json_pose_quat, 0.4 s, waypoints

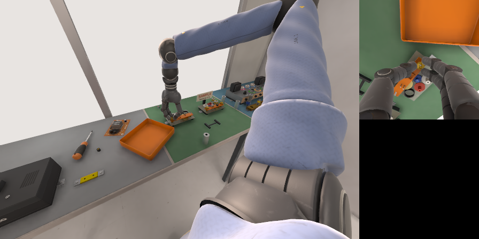R 595 -409 65, 0 0 -100, 93 37 0, 9, tips 0 -16 176, 15 15 178, -15 15 178. Base. Head -40 37. Camera 120 -63 487, 61 -51 -60, -65 -76 0
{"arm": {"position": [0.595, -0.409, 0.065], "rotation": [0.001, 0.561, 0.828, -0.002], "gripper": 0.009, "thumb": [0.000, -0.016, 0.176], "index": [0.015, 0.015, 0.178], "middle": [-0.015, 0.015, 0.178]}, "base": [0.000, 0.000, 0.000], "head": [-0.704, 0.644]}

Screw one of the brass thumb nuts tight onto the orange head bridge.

{"arm": {"position": [0.596, -0.407, 0.064], "rotation": [0.001, 0.805, 0.593, -0.003], "gripper": 0.010, "thumb": [0.000, -0.018, 0.176], "index": [0.015, 0.016, 0.178], "middle": [-0.015, 0.016, 0.178]}, "base": [0.000, 0.000, -0.001], "head": [-0.703, 0.644]}
